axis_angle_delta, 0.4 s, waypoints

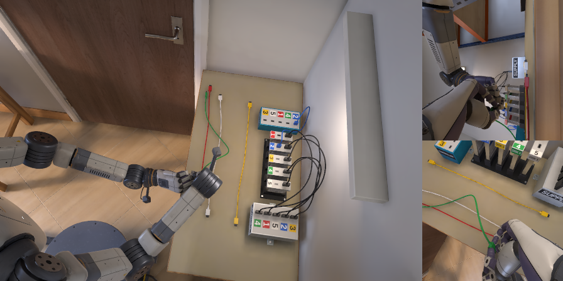R 551 -286 877, 0 71 -70, 38 -65 -66, 3, tips 19 34 107, 18 60 107, 6 45 62, -10 43 56, -22 42 51. L 541 -289 878, 83 -49 -26, 27 78 -57, 0, tips 16 -35 123, 17 -55 125, 7 -44 64, -10 -42 57, -22 -41 52. Base. Camera 263 -493 2000, 35 20 -91, 57 -82 4

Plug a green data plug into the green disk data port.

right position: -0.1 0.0 0.0; rotation: -0.61 -0.66 0.44 0.1; gripper: 0.0; thumb: -0.1 1.6 -0.9; index: 0.4 -1.7 -1.1; middle: 0.0 0.0 0.0; ring: 0.0 0.0 0.0; little: 0.1 -0.1 0.0
left position: 0.2 0.0 0.0; rotation: 0.25 0.96 0.14 0.2; gripper: 0.3; thumb: 0.0 0.3 0.0; index: 0.0 -0.3 0.0; middle: 0.0 0.0 0.1; ring: 0.0 0.0 0.1; little: 0.0 0.0 0.1
base: 0.0 0.0 0.0
